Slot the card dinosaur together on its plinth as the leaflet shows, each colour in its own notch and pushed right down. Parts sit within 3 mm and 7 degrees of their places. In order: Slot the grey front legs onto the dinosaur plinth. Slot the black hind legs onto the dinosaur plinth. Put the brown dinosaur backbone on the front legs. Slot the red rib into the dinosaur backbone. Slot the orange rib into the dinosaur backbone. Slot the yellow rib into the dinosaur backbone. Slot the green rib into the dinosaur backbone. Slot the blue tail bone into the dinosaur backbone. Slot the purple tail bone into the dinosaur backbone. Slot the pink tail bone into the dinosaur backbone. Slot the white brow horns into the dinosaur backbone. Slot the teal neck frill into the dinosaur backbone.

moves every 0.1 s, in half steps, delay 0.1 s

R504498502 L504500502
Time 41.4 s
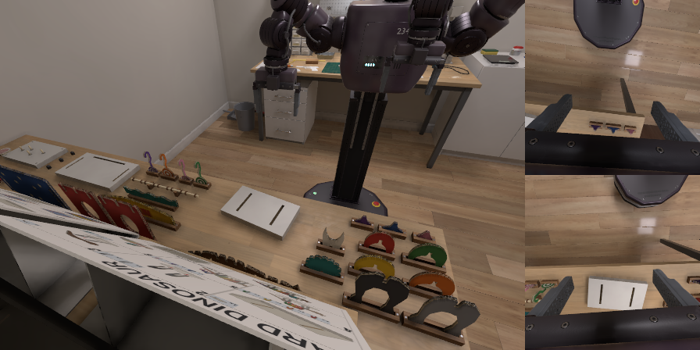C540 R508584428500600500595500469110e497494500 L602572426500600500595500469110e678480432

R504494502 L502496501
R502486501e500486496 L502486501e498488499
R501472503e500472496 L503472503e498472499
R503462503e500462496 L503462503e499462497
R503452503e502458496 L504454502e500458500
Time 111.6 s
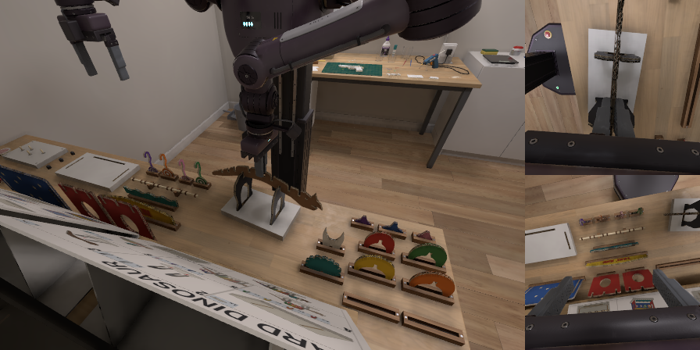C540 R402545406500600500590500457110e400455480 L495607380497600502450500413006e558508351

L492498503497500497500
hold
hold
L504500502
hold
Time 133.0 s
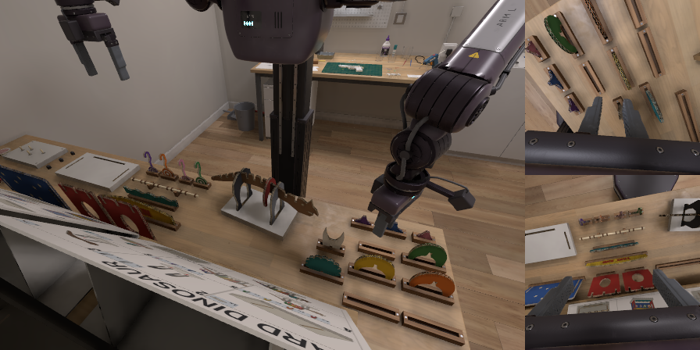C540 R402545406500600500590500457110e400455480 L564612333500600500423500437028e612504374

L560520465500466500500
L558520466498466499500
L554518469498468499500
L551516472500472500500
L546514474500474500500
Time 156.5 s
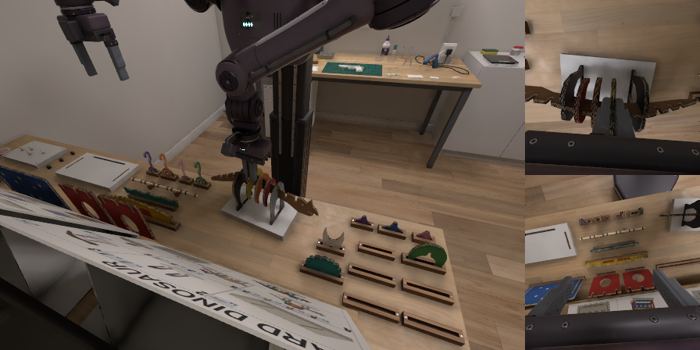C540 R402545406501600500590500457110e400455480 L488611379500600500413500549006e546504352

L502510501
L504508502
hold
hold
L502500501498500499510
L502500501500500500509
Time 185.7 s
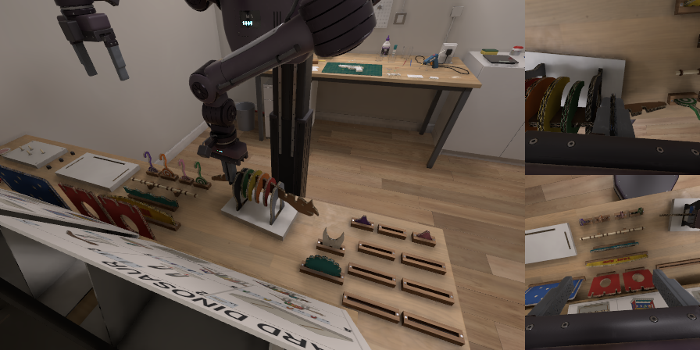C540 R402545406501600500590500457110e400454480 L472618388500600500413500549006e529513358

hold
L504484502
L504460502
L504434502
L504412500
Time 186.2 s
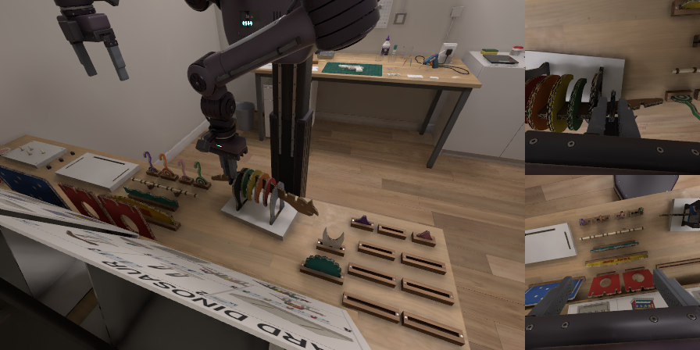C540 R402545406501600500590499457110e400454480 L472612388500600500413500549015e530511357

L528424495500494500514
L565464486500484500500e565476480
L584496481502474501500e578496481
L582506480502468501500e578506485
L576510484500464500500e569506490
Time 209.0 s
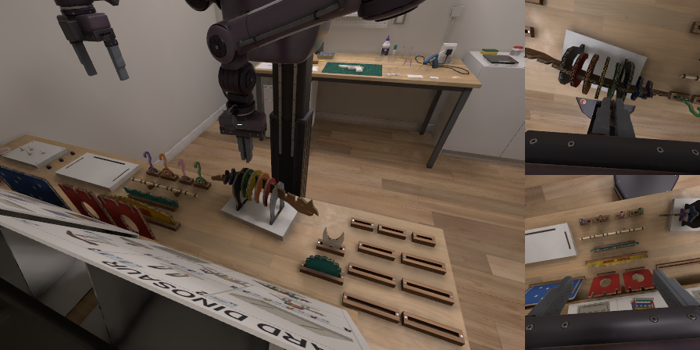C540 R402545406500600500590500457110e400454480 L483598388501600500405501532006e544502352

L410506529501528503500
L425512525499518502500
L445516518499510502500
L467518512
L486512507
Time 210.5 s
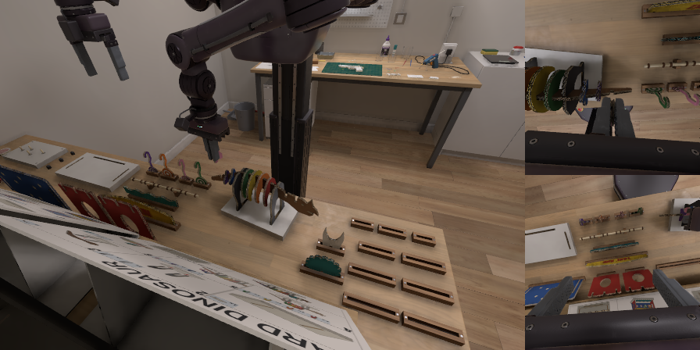C540 R402545406501600500590499457110e400454479 L461603395500600500413500549006e520506361

hold
L502508501
L504522502
L504538502
L502552501
L502554501
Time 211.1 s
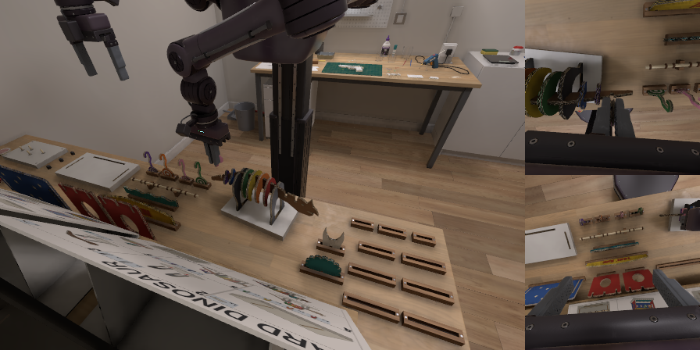C540 R402545406501600500590500457110e400454479 L461608395500600500413500549006e519508362

L504546502e487520510
L504532502e493512506
hold
hold
L502498501
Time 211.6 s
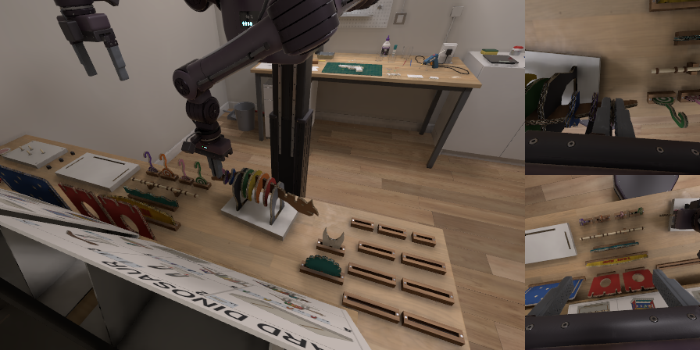C540 R402545406501600500590499457110e400455480 L461619395500600500413500549006e517514364

hold
L502502501
L504506502500502500500
L504508502
L504508500
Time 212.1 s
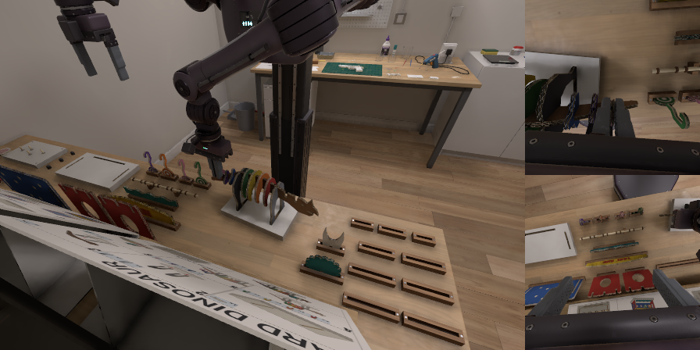C540 R402545406501600500590500457110e400455480 L461620395500600500413500550006e517514364

L505508498
L504506500
L504506502
hold
hold
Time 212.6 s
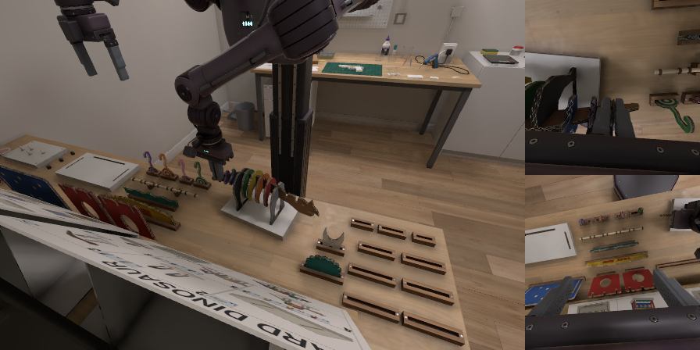C540 R402545406501600500590500457110e400455480 L461622394500600500413500550006e517515364

hold
hold
L502500501
L502504501
L502508501
L502508501
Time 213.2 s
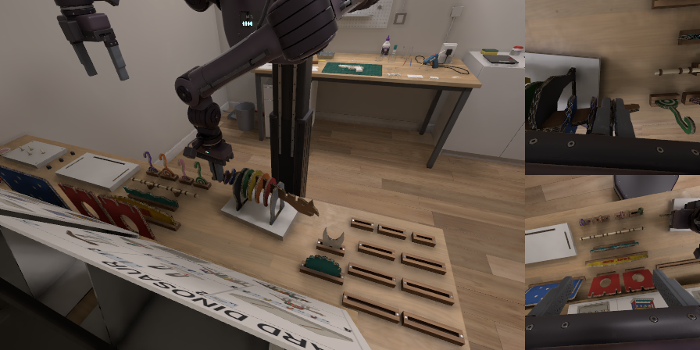C540 R402545406501600500590500457110e400455480 L461623395500600500413500550006e517516364

L502504501
hold
L502500501
hold
L502498501500500500510
L502498501500500500509
hold
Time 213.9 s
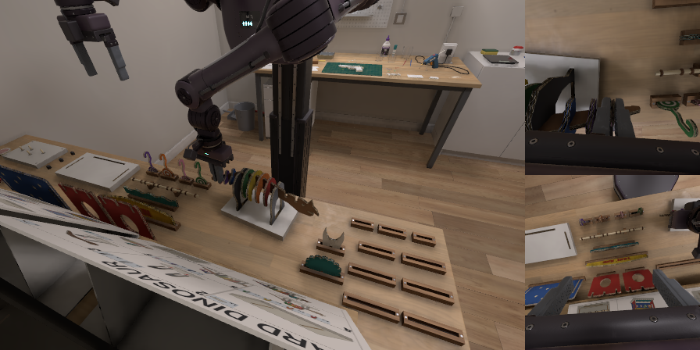C540 R402545406501600500590500457110e400455480 L461624394500600500413500550006e517517365

hold
hold
hold
hold
hold
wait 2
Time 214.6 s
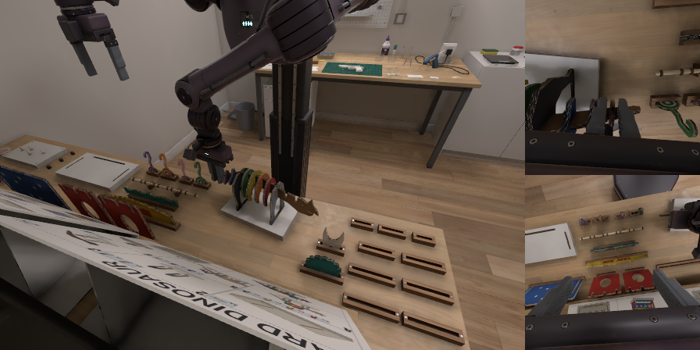C540 R402545406501600500590500457110e400455480 L461624394500600500413500550015e517517365

L504496502
L504476502
L502450501
L503426499
L504408500500498500513
L524412490500490500500
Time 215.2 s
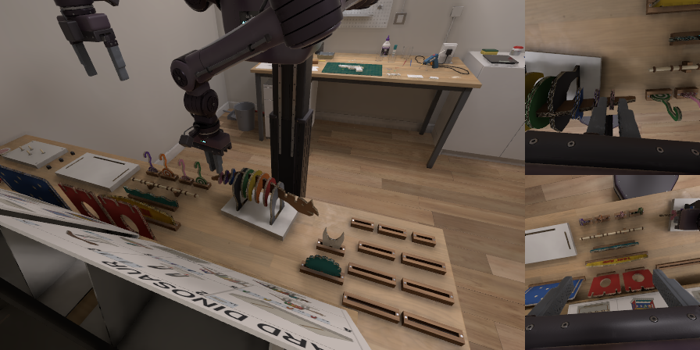C540 R402545406501600500590499457110e400455480 L461611394500600500413500549015e518511363

L547428476500480500500
L560450467500472500500e560452471
L565470464500468500500e557454478
L565484464501466498500e561476480
L565490464501464498500
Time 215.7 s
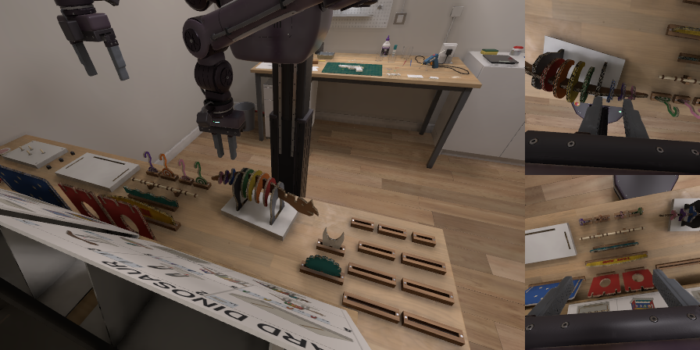C540 R402545406501600500590500457110e400454479 L474596387500600500404500528028e532498356

L565492464500464500500
L565494464500464500500
L565498464500464500500
L566502463500466500500
L566504463500466500500
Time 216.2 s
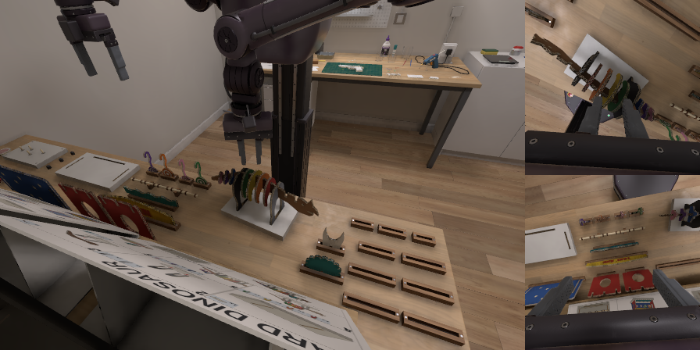C540 R402545406501600500590499457110e400455480 L491595376499600500400499493028e553498351

L565504464501464498500e566498504
L564506466499464497500
L564508466498466499500
L565512464500466500500
L565514464500464500500
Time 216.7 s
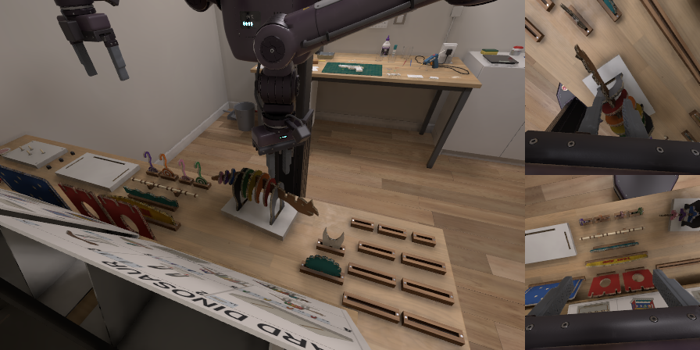C540 R402545406501600500590499457110e400455480 L509597366500600500408500461028e573499353

L563514464500464500500
L562516465500466500500
L562520467498466499500
L560524467498464499500
L558528466500464500500
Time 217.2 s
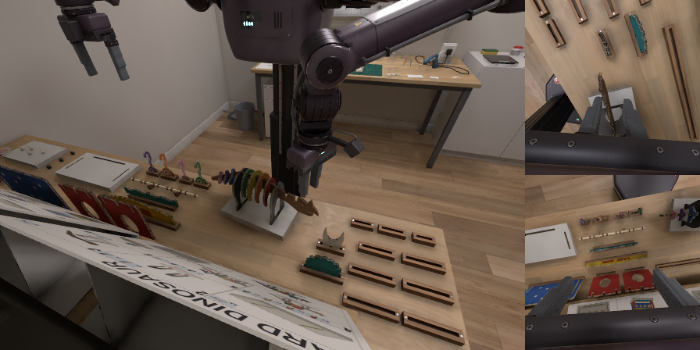C540 R402545406501600500590500457110e400455480 L526602356500600500427500432028e591502359

L556530469500466500500
L553532472500468500500
L548534475500468500500
L539538480498472499500
L531538483498476499500
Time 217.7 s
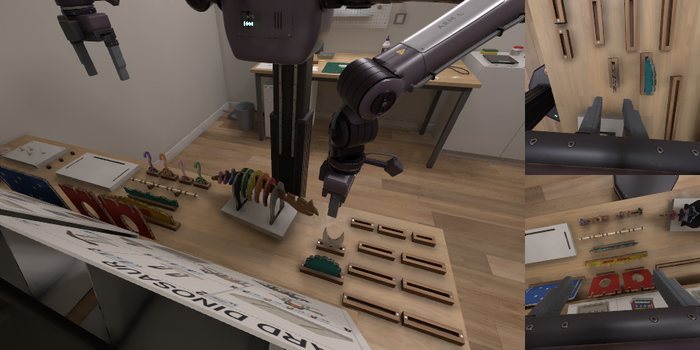C540 R402545406500600500590500457110e400455480 L540611347500600500452500412028e602506365

L524540489500482500500
L516540492500488500500
L508532497500492500500
L504524500
L501512503
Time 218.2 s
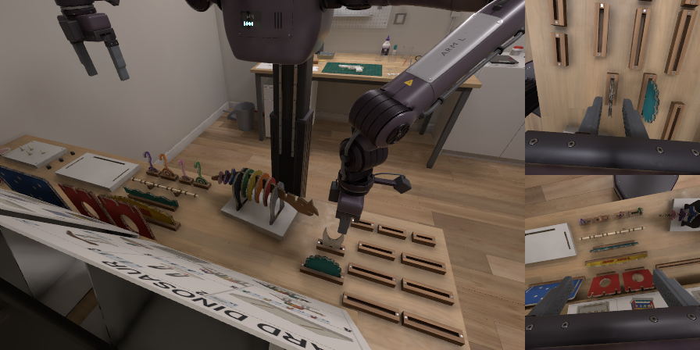C540 R402545406500600500590500457110e400455480 L545622344500600501465501406028e602510366

hold
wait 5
L499500502
hold
hold
L501516503
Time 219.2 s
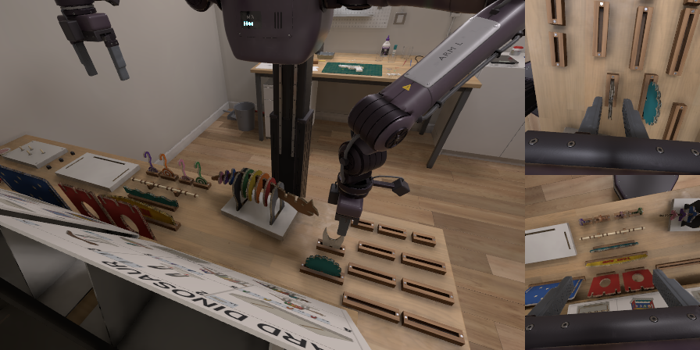C540 R402545406500600500590500457110e400455480 L545623345500600500464500407028e602511365

L500536504
L502546505e478514486
L502550501
L500544500
L501534503
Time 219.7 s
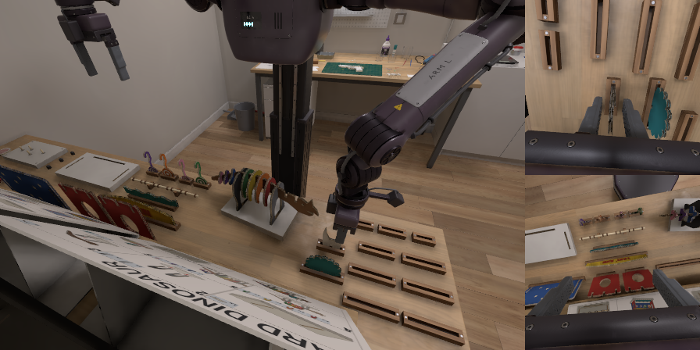C540 R402545406500600500590500457110e400455480 L545633345500600501464501407028e598514363

L501520503
L501510503
hold
hold
L499498502498500499472
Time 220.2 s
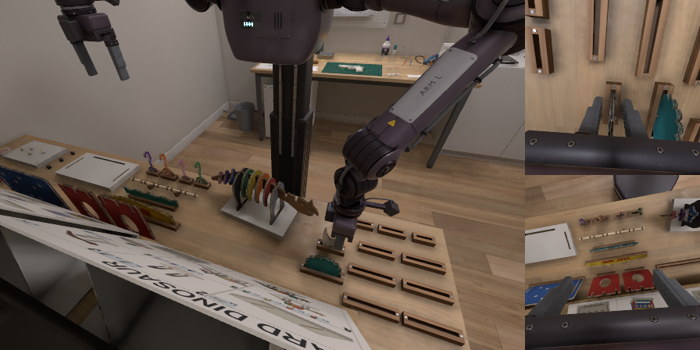C540 R402545406500600500590500457110e400455480 L545639345500600501464501407028e596517362

hold
hold
hold
hold
hold
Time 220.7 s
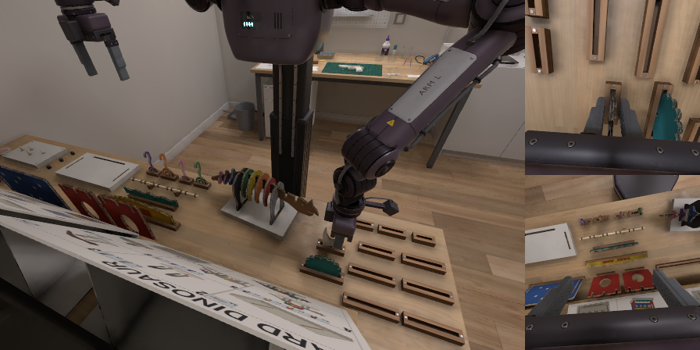C540 R402545406500600500590500457110e400455480 L545639345501600500464500407012e595517362

hold
hold
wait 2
L502472501
L502442501499502502500
L501420503499506502500
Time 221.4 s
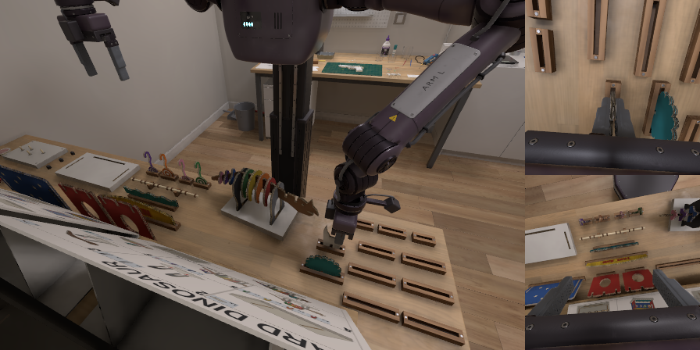C540 R402545406500600500590500457110e400455480 L545634345500600500464500407006e597516363

L500412504500512500500
L498428504501524498500e515468506
L497448501501532498500e504472500
L497458501501534498500
L497462503500536500500
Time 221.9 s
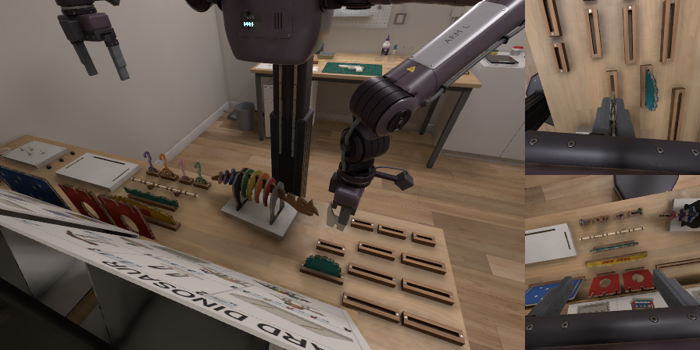C540 R402545406500600500590500457110e400455480 L545616345500600499446499416006e604507367

L496462505500536500500
L495460507500536500500
L492460508500536500500
L492462508500534500500
L491462507500534500500
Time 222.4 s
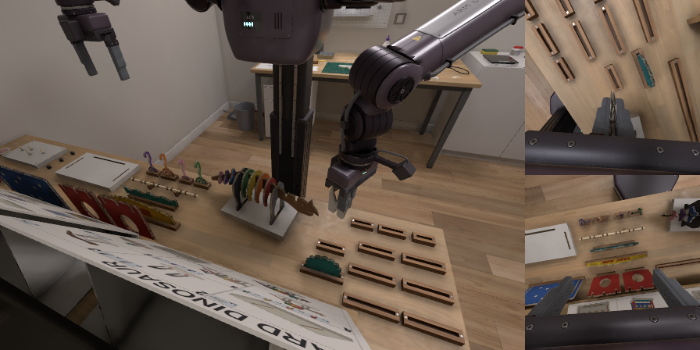C540 R402545406500600500590500457110e400455480 L543605346500600499421499439006e606504368

L487464510500536500500
L486466512500536500500
L484466513500536500500
L481468514500536500500
L478470517500534500500
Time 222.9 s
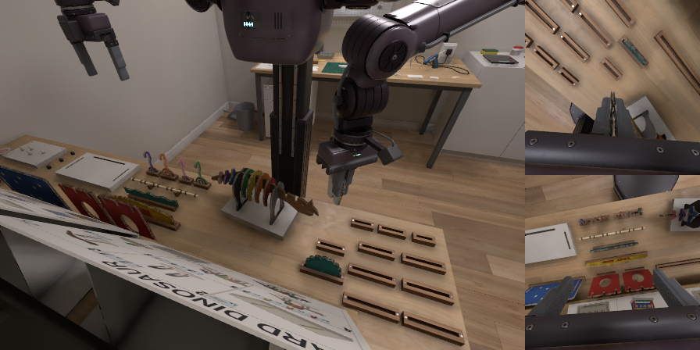C540 R402545406500600500590500457110e400455480 L539596348499600499405499470006e606501368

L475474518500534500500e480482485
L473480519500536500500
L470486520500536500500
L469488522500534500500
L468492524500534500500
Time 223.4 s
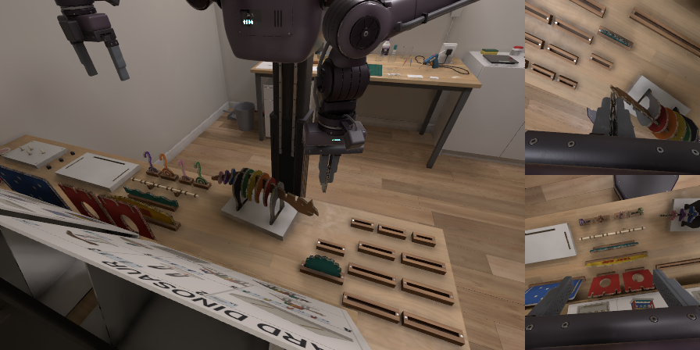C540 R402545406500600500590500457110e400454479 L531590353499600500400499504006e601498365

L468498524500536500500
L468502524500536500500
L469504522500534500500
L472508521500532500500e464492483
L474510520500528500500
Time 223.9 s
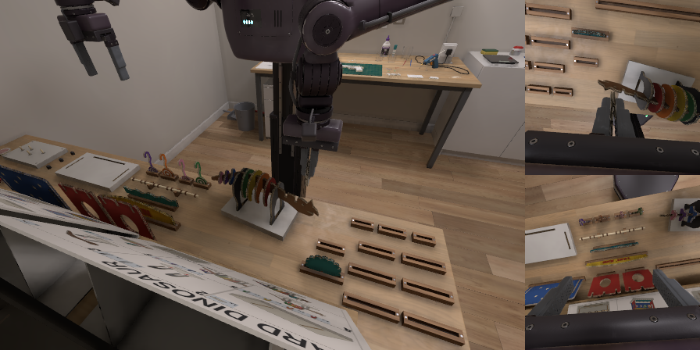C540 R402545406500600500590500457110e400454479 L522590359500600500407500537006e592497360

L474512520500520500500
L475512518499512502500
L486508512499506502500
L498502506
hold
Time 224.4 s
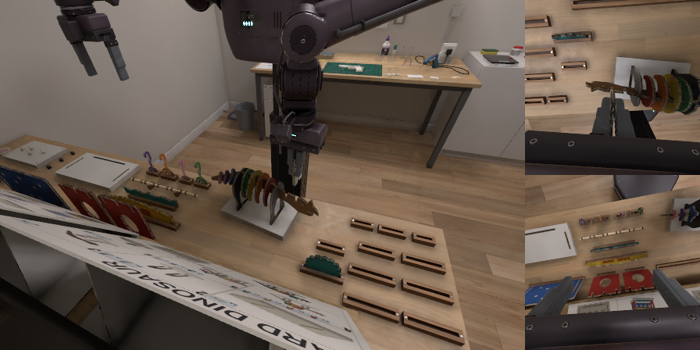C540 R402545406500600500590500457110e400455480 L516593363499600500413500550006e585496356

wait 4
L502500501
hold
hold
L502498501
L502500501
L501516503
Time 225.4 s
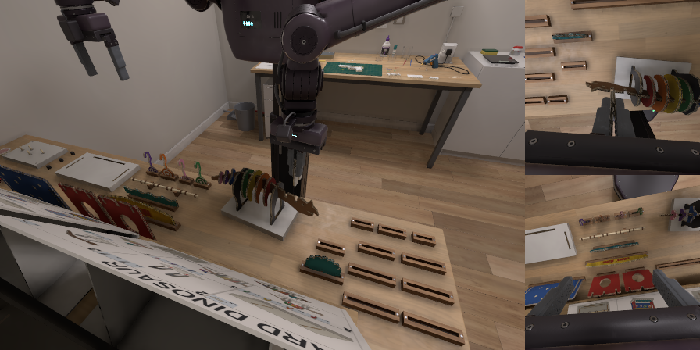C540 R402545406500600500590500457110e400455480 L517593363499600500413500549006e585496356

L500534504
L501548503
L501558503
L501554503
L501544503
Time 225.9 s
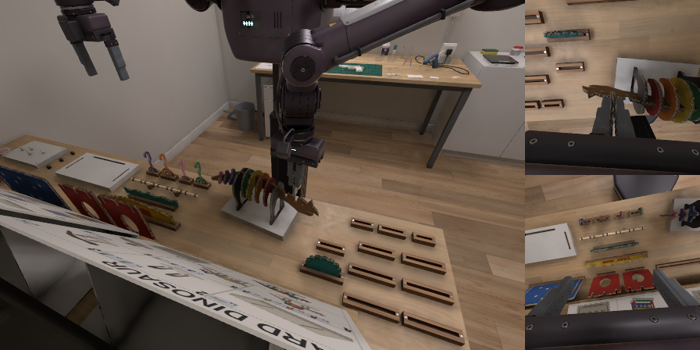C540 R402545406500600500590500457110e400455480 L517604363500600500413500549006e582502355

L504524502
L502506501
hold
L501498503
hold
hold
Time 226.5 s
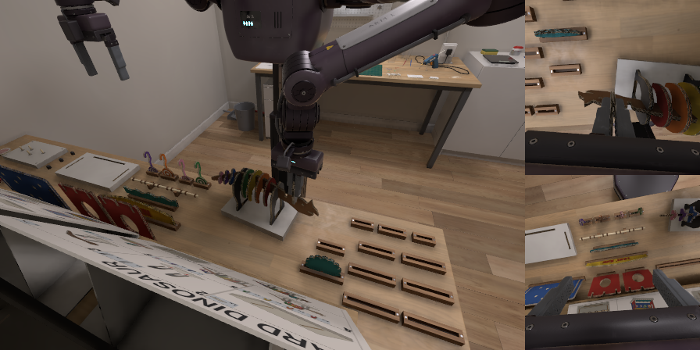C540 R402545406500600500590500457110e400455480 L517610363499600500413500549006e581505355

L502502501
L501506503
L501510503
L501510503
L501510503
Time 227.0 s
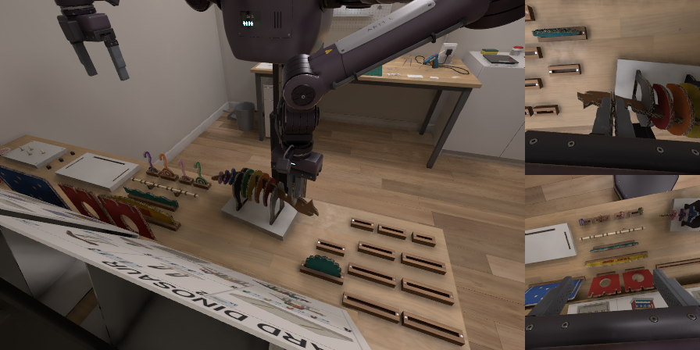C540 R402545406500600500590500457110e400455480 L517612363500600500413500549006e581506355

L501508503
L501504503
L502502501
L502500501
hold
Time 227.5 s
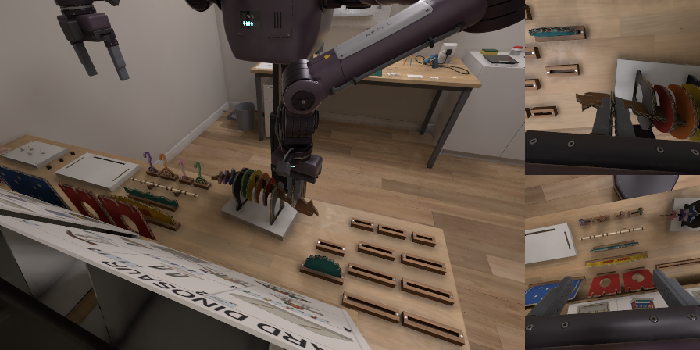C540 R402545406500600500590500457110e400455480 L517613363499600500413500549006e580507355

hold
L502504501e493494497
L502508501e487500499
L502510501
L502510501
L502508501
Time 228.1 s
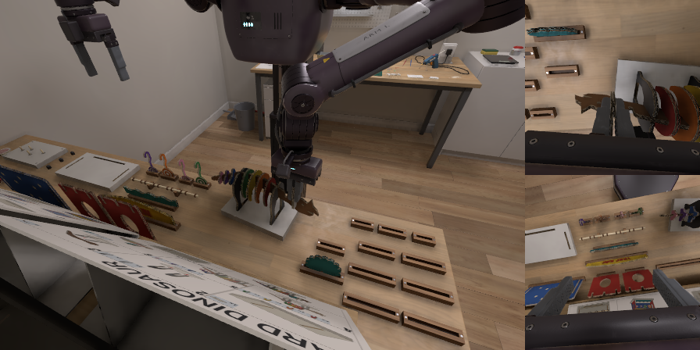C540 R402545406501600500590500457110e400455480 L517615363500600500413500549006e579507354

hold
hold
hold
L501500503500500500510
L502500501500500500509
hold
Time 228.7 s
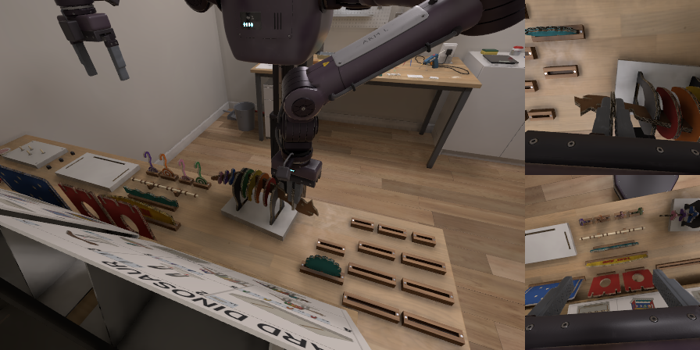C540 R402545406500600500590500457110e400455480 L517616363499600500413500549006e579507354

hold
L501498503
hold
L502488501
L502464501
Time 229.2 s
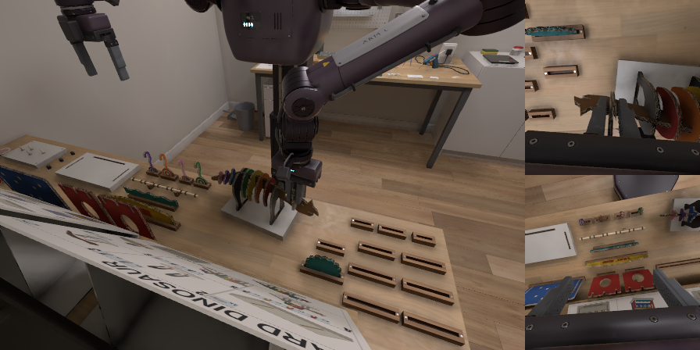C540 R402545406500600500590500457110e400455480 L517616363500600500413500549015e579507354

L501436503
L502412501
L505414493501492498513
L510450481501478498500
L514488471500468500500e513492505
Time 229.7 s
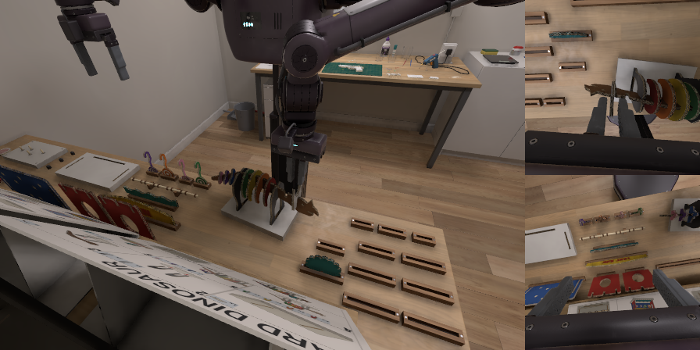C540 R402545406500600500590500457110e400455480 L517597362500600500411500545015e584500356

L515508469500464500500e507498503
L513514473500462500500
L515518476500462500500
L512518477500464500500
L511518479500464500500
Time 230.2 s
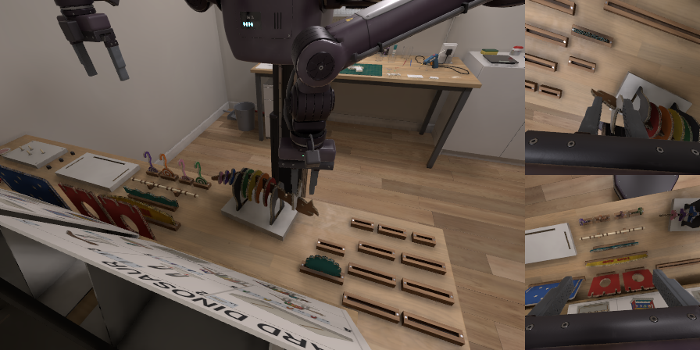C540 R402545406500600500590500457110e400455480 L521600353500600500401500512028e588500357

L511518479500464500500
L512520477500464500500
L512520477500464500500
L511520479500464500500
L513520479500464500500
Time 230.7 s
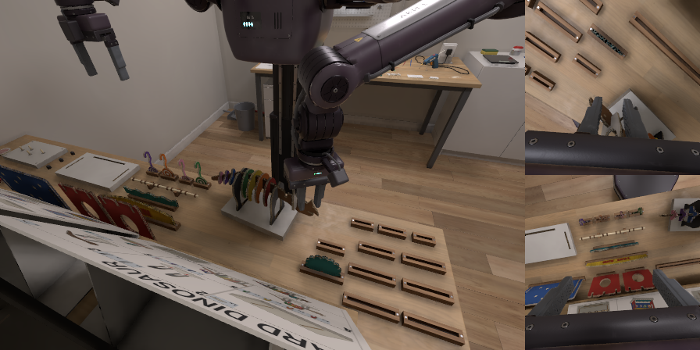C540 R402545406500600500590500457110e400455480 L524606347500600500403500477028e589504358

L511520479498464499500
L510520481498464499500
L510520481499464502500e496506498
L511522479499464502500
L509520478500464500500
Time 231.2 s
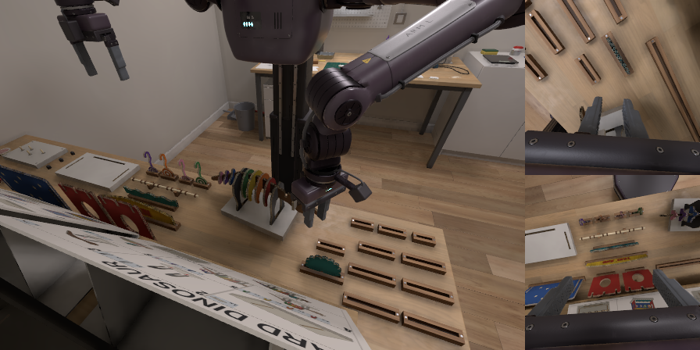C540 R402545406500600500590500457110e400455480 L526612341500600500417500445028e589507358

L510520481500464500500
L510520481500464500500
L510522481500464500500
L510520482498466499500
L509518484498470499500
